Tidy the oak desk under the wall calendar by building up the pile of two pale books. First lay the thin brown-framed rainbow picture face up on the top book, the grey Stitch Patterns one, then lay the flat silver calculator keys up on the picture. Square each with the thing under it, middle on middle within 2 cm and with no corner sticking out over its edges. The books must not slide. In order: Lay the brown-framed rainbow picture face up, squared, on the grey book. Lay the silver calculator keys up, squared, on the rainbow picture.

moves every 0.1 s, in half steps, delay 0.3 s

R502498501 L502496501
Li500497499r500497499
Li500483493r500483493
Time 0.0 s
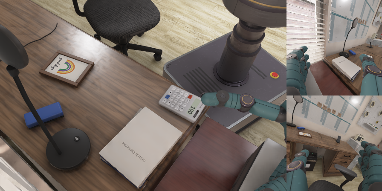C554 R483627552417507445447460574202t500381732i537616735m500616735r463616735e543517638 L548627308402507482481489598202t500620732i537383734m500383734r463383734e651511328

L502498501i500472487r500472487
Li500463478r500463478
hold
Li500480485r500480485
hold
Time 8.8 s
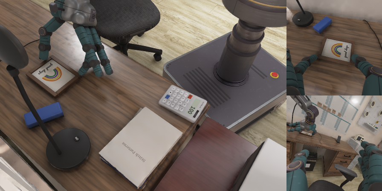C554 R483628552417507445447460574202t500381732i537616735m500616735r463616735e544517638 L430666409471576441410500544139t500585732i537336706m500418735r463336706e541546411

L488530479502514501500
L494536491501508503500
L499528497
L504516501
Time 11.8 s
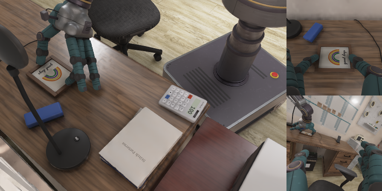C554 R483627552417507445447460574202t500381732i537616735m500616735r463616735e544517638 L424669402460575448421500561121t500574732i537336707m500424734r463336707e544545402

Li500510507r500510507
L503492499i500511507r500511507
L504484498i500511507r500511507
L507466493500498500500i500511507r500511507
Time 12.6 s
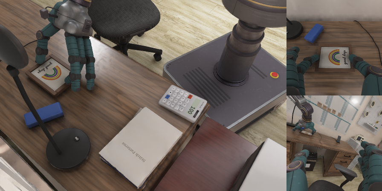C554 R483628552417507445447460574202t500381732i537616735m500616735r463616735e544517638 L425666401460575448421500561121t500574732i537360725m500425734r463360725e544543400

L550456452498462499500
L554466450498462499500
L555468448498462499500
L557472449498462499500
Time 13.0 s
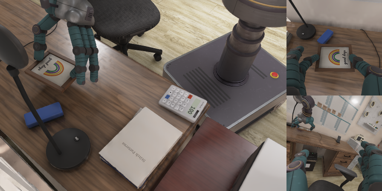C554 R483627553417507445447460574202t500381732i537616735m500616735r463616735e544517638 L432653395469576443412499547121t500574732i537373731m500425734r463373731e545536395

L557478449499462497500
L559484446498462496500
L559486443497462498500
L559488446498462499500
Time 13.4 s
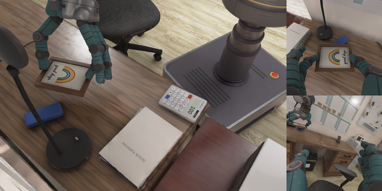C554 R483627552417507445447460574202t500381732i537616735m500616735r463616735e544517638 L444647384485576437402498521123t500576732i537376732m500425735r463376732e546534392

L559488446498462499500e505518496
L559492443498462499500
L560496442499462497500
L559496443499464497500
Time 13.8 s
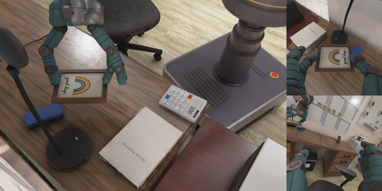C554 R483628552417507445447460574202t500381732i537616735m500616735r463616735e544517638 L457645372504576435400499493123t500576733i537376732m500425735r463376732e548534389

L559498446498464499500
L560502445497464498500
L558504445498464499500
L559506446498464499500
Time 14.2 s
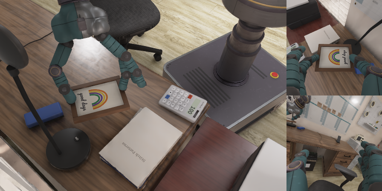C554 R483627552417507445447460574202t500381732i537616735m500616735r463616735e544517638 L470645360522576439406500465123t500576733i537376732m500425735r463376732e551537385

L559508443498466499500
L555510448498468499500
L550512452498472499500
L543516462498480499500
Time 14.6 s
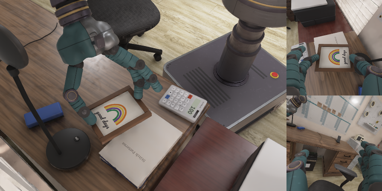C554 R483627552417507445447460574202t500381732i537616735m500616735r463616735e544517638 L483647348539576448419500441123t500576733i537376732m500425735r463376732e553540382

L532516471497488501500
L519512484497494501500
L509506494
L504502498
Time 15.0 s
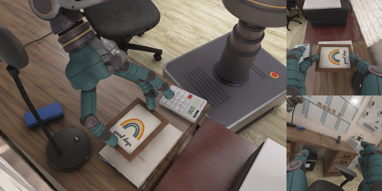C554 R483627552417507445447460574202t500381732i537616735m500616735r463616735e544517638 L494650338550576458434501425123t500576733i537376732m500425735r463376732e555544381

L503498499
hold
hold
L506498495
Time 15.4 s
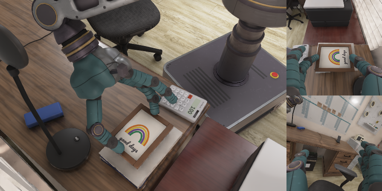C554 R483628552417507445447460574202t500381732i537616735m500616735r463616735e544517638 L496653336551575458437500423123t500576733i537376732m500425735r463376732e556546381

L510500490
L510508485
L511514484
L510518490
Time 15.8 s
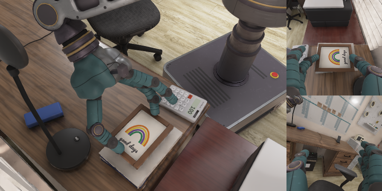C554 R483627552417507445447460574202t500381732i537616735m500616735r463616735e544517638 L497653336551575458436500423123t500576733i537376732m500425735r463376732e556546381

L505516496
L503510499
L503504499
L503504499
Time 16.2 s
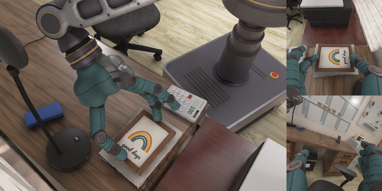C554 R483627552417507445447460574202t500381732i537616735m500616735r463616735e544517638 L498657333551575458437501423123t500576733i537376732m500425735r463376732e557548381

hold
hold
L503500499t500474498i500499500r500499500
L503496499t500481499i500489495m500530498r500489495
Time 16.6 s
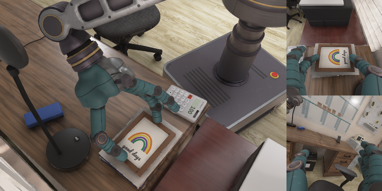C554 R483627553417507445447460574202t500381732i537616735m500616735r463616735e544517638 L498658333551575457436499423123t500576733i537376732m500425735r463376732e556549382

L503494499t500498500i500478488m500507501r500478488
Lt500510499i500471483m500491500r500471483
Lt500512499i500474483m500488500r500474483
L504494501t500513499i500480485m500487499r500480485
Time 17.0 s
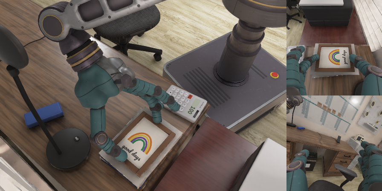C554 R483628552417507445447460574202t500381732i537616735m500616735r463616735e544517638 L498658333551575457436499423123t500576733i537370730m500425735r463370730e556549382

L504492501t500507499m500494499
L503492499t500501500m500499500
L503488499t500499500m500501500
L503482499
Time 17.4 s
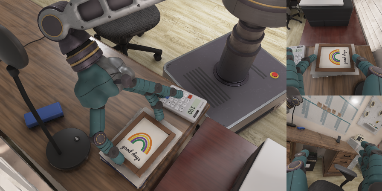C554 R483628552417507445447460574202t500381732i537616735m500616735r463616735e544517638 L498658333551575458436500423147t500589732i537339710m500414735r463339710e557549381

L503468499
L504454501
L503442499e507478483
L503440499
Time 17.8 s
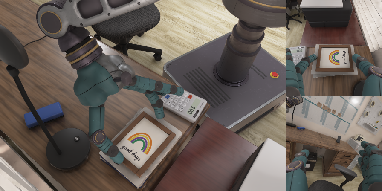C554 R483628552417507445447460574202t500381732i537616735m500616735r463616735e544517638 L498655333551575458436500423146t500589732i537337708m500414735r463337708e557547380

L506450499
L504464501
L503478499
L502488501
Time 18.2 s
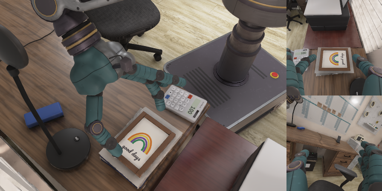C554 R483627552417507445447460574202t500381732i537616735m500616735r463616735e544517638 L498643333550575457436499423146t500589732i537337708m500414735r463337708e560541373

L503494499
hold
hold
hold
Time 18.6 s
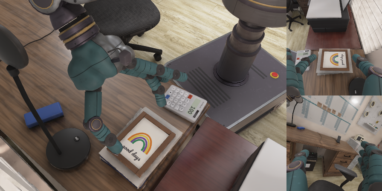C554 R483628552417507445447460574202t500381732i537616735m500616735r463616735e544517638 L498640333551575458436500423146t500589732i537337708m500414735r463337708e560538372

L509496508t500495500m500506500
L516498516502498501500t500489500m500511500
L527500531t500489500m500512500e513486482
L538502543502496501500t500491500m500512500e512466479
L551506560502494501500m500512500e509454480
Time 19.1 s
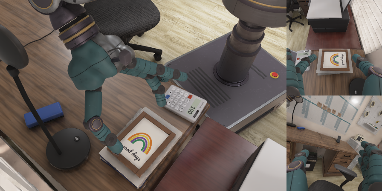C554 R483628552417507445447460574202t500381732i537616735m500616735r463616735e544517638 L499640333551575458436500423145t500588732i537337708m500415734r463337708e561538372

L560508571504492501500t500495500m500512500e512458479
L563510578506492502500t500494500m500512500e514460480
L565512579507490500500t500492500m500512500e509472487
L565514579507490500500t500491500m500511500
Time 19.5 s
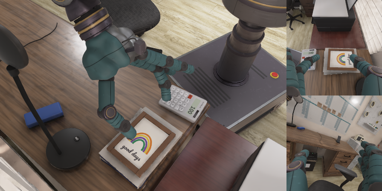C554 R483627552417507445447460574202t500381732i537616735m500616735r463616735e544517638 L506641343550576458437498422119t500577732i537337708m500430734r463337708e565531366

L564520576508490498500t500488500m500505500
L556522566508490498500t500488500m500504500
L546524556507492497500t500488500
L531524539504494498500t500498500i500499499m500506500r500499499
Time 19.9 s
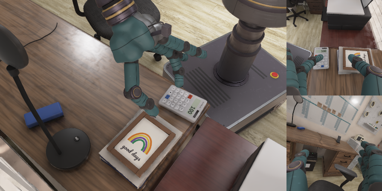C554 R483628552417507445447460574202t500381732i537616735m500616735r463616735e544517638 L520645360549578461441497420097t500570732i537337708m500445735r463337708e569523361

L518522523t500492499i500503502m500516497r500503502
L510514510504496498500t500496500i500499499m500499500r500499499
L505508503i500496496r500496496
Li500494494r500494494
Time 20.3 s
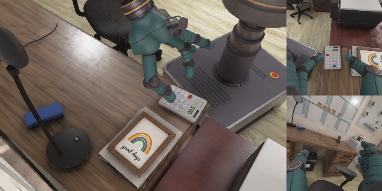C554 R483627552417507445447460574202t500381732i537616735m500616735r463616735e544517638 L529650373550579464444498417081t500558732i537337708m500449735r463337708e571525359

Li500494495r500494495
Li500494494m500499500r500494494
Li500494494r500496496
L503498499i500496496r500496496
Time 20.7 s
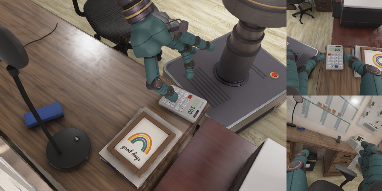C554 R483627552417507445447460574202t500381732i537616735m500616735r463616735e544517638 L530653374552579466445500416077t500554732i537340711m500449734r463340710e571527359

L507504497i500497497r500494495
L512512494i500496496r500494494
L514528490r500496496e506524499
L515542489i500496496r500500499e507534500
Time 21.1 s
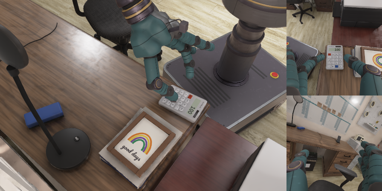C554 R483627552417507445447460574202t500381732i537616735m500616735r463616735e544517638 L530653374552579466445500416077t500554732i537340710m500448735r463341711e571527359

L513548492i500496496e505536503
L509548497i500496496
L504538498i500496496
L502526501i500496496
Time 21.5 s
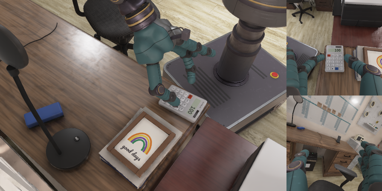C554 R483627552417507445447460574202t500381732i537616735m500616735r463616735e544517638 L533659372552579466445500416077t500554732i537341712m500448735r463336706e572532359

L501514498i500496496
L503506499501500503500i500492493
hold
Lt500501500
